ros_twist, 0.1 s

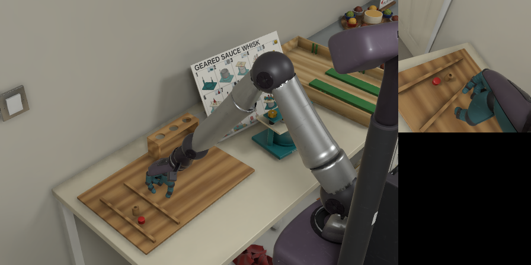R 568 170 91, 1 -1 -100, 92 39 0, 20, tips 15 22 124, 15 71 126, 6 43 74, -10 41 66, -21 39 59. Base. Camera -365 906 1248, 57 -55 -62, -70 -71 -1

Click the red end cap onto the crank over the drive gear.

twist: {linear: {x: 0.016, y: 0.175, z: -0.052}, angular: {x: 0.04, y: 0.07, z: 0.08}}
gripper: {position: 0.020}
thumb: {thumb_x: 0.000, thumb_y: 0.000, thumb_z: 0.000}
index: {index_x: 0.000, index_y: 0.000, index_z: 0.000}
middle: {middle_x: 0.000, middle_y: 0.000, middle_z: 0.000}
ring: {ring_x: 0.000, ring_y: 0.000, ring_z: 0.000}
little: {little_x: 0.000, little_y: 0.000, little_z: 0.000}
cmd_vel: {linear: {x: 0.000, y: 0.000}, angular: {z: 0.00}}
